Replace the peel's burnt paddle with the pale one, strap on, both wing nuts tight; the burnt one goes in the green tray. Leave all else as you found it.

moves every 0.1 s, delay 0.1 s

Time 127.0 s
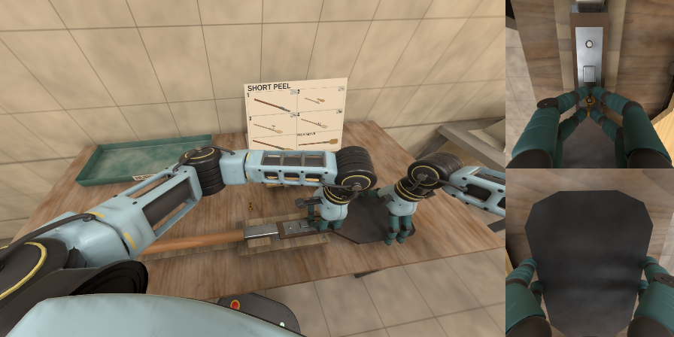C549 R596628312500600500515500401112t519423624i519576625m481576625r481423625e621549244 L546617305501600500493500600007t519512630i519489631m481488631r481510631e471574315 E517549

L500493499500565500500t499504500i500495500m500496499e501486503
L500497499500575500500t499501501m500498500
L499499499500579500500i500499500
L498499500501580500500
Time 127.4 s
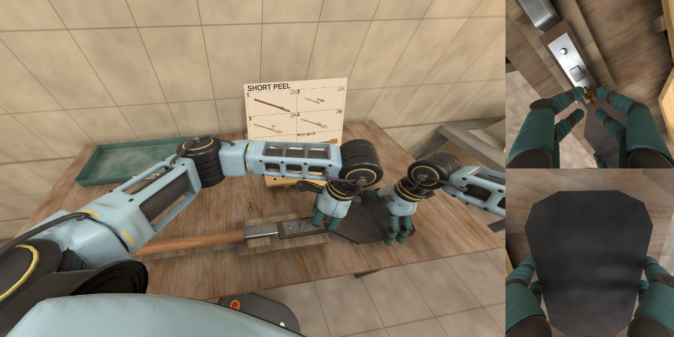C549 R596628312500600500515500401112t519423624i519576625m481576625r481423625e621549244 L547615305500600500555500584016t518516631i519485631m481484631r481516631e471569316 E517549

L498499500501580500500
L499499500500580499500
L499499500500581500500
L499500499500581500500
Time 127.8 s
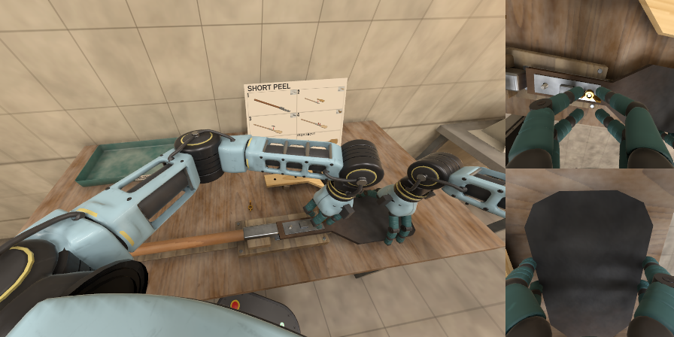C549 R596628312500600500515500401112t519423624i519576625m481576625r481423625e621549244 L546615305500600500599500510016t518516631i519484631m481483631r481516631e471566317 E517549

L499499500500581499500
L498500499500580500500
L499499500500580499500e499497501
L499499500500580500500
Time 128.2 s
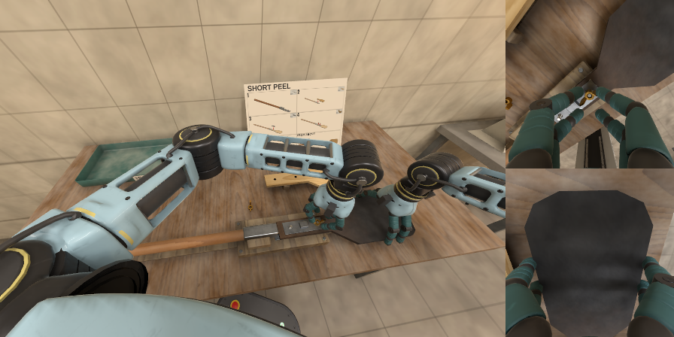C549 R596628312500600500515500401112t519423624i519576625m481576625r481423625e621549244 L546615305500600500561500421016t518516631i519484631m481483631r481516631e471564317 E517549

L499504500500566500500t500495500i500504500m500505500r500495500
L499514499
L499517499500517500500t500494500i500504500m500506500
L499513499t500494500i500504500m500506500r500495500
